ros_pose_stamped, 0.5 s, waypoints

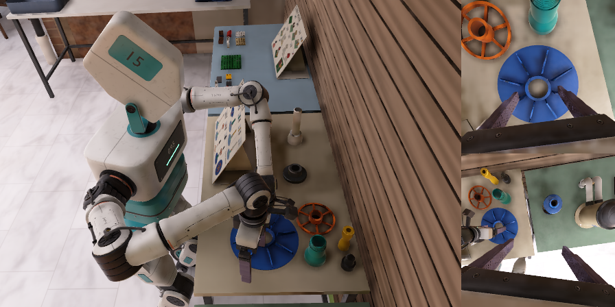R 480 -250 360, 0 0 -100, 0 -100 0, 128. L 450 20 59, 0 0 -100, 7 -100 0, 104. Base. Camera 605 -716 1212, -24 67 -71, 95 29 -5
right_pose: {position: {x: 0.4798, y: -0.2500, z: 0.3599}, orientation: {x: -1.000, y: 0.000, z: 0.000, w: 0.000}}
right_gripper: {position: 0.1280}
left_pose: {position: {x: 0.4495, y: 0.0203, z: 0.0587}, orientation: {x: 0.999, y: 0.037, z: 0.000, w: 0.002}}
left_gripper: {position: 0.1040}
base: {forward: 0.0000, left: 0.0000, turn_left: 0.000}

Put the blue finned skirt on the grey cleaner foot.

right_pose: {position: {x: 0.4798, y: -0.2500, z: 0.3598}, orientation: {x: -1.000, y: 0.000, z: 0.000, w: 0.000}}
left_pose: {position: {x: 0.4499, y: 0.0219, z: 0.0198}, orientation: {x: 0.999, y: 0.037, z: 0.001, w: 0.000}}
